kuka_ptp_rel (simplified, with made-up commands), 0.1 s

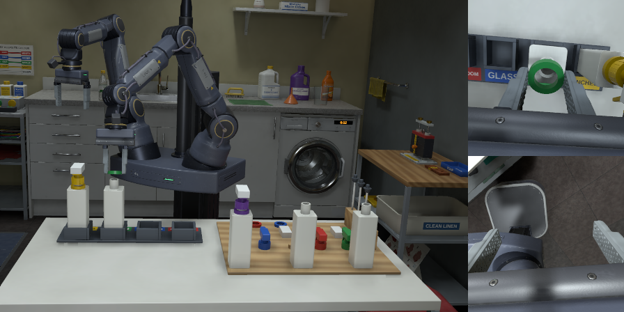R joints -2 -10 6 111 -19 82 11, 307 -260 356, 0 0 -100, 0 -100 0, 110. L joints -50 45 -38 91 -6 48 53, 525 75 214, 23 14 -96, 50 -87 0, 41. Torso joints 578. Base. Camera 1868 1034 635, -90 -38 -22, -40 91 5

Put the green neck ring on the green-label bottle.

L: GRIP(32.6)
